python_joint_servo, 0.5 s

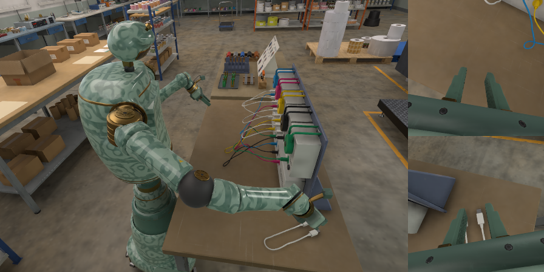R joints 80 52 -100 62 106 -30 -1, 654 -421 969, 65 15 -75, 25 -97 2, 32. L joints -16 30 28 139 71 -100 37, 365 397 1017, 65 -1 -76, -1 -100 1, 32. Torso joints 407. Base. Camera 257 -862 1674, 4 81 -58, 99 -9 -5
right.servo_j([1.404, 0.916, -1.745, 1.084, 1.843, -0.528, -0.023])
right.gripper.move(0.032)
left.servo_j([-0.285, 0.528, 0.497, 2.425, 1.240, -1.750, 0.643])
left.gripper.move(0.032)
torso.move(0.407)
base.move(0.000, 0.000, 0.000)

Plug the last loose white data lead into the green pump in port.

right.servo_j([1.336, 0.881, -1.707, 1.014, 1.881, -0.497, -0.109])
left.servo_j([-0.284, 0.529, 0.495, 2.425, 1.239, -1.751, 0.645])
